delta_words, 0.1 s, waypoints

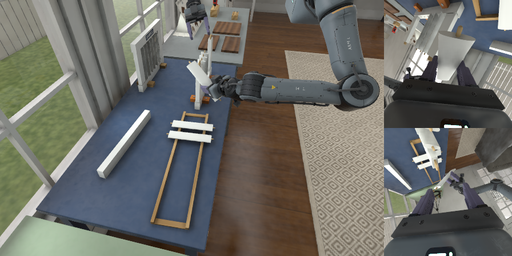R 36 393 1049, 19 65 -74, 96 -28 1, 70. L 73 531 835, -42 42 80, -77 30 -56, 47. Base. Camera 767, 0 68 73, 100 0 0

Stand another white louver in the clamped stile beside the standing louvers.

R left 7 up 20 near 19 tipnear 8 ccw 8 tipright 2 L right 13 up 34 away 42 tipaway 9 cw 9 tipleft 5 close 10 B500500500
